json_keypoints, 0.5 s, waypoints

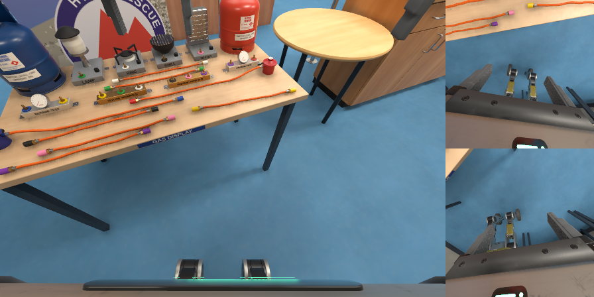R 383 -298 1164, 0 0 -100, 0 -100 0, 110. L 478 122 1130, 0 0 -100, 0 -100 0, 110. Base. Head 0 54. Camera 113 0 1267, 58 0 -81, 0 -100 0
{"right": {"points": [382.5, -298.2, 1284.2, 382.6, -233.2, 1164.2, 382.6, -363.2, 1164.2]}, "left": {"points": [477.8, 121.5, 1250.3, 477.8, 56.5, 1130.3, 477.8, 186.5, 1130.2]}, "base": [0.0, 0.0, 0.000], "head": [0.001, 0.949]}

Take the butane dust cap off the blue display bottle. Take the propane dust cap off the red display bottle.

{"right": {"points": [382.5, -298.3, 1327.4, 382.5, -233.3, 1207.4, 382.5, -363.3, 1207.4]}, "left": {"points": [477.7, 121.5, 1293.5, 477.8, 56.5, 1173.5, 477.7, 186.5, 1173.5]}}
